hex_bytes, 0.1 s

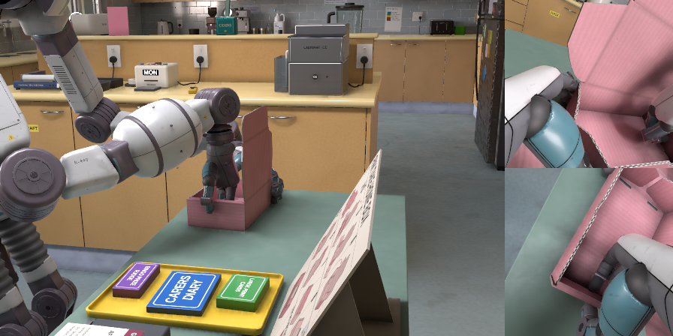R -96 457 1278, -14 77 -62, 35 62 70, 8, tips 24 39 133, 26 79 135, 9 54 92. L -30 463 1472, -26 54 -80, -95 1 32, 119, tips 21 17 149, 30 -141 144, 7 -138 152. Base. Camera 1269, 0 26 97, 100 2 0

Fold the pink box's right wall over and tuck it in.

7FD8087EF800800800F628027E57EF7FD7F07F580080080080080080080080080000080080080080080080080481A80C800800800
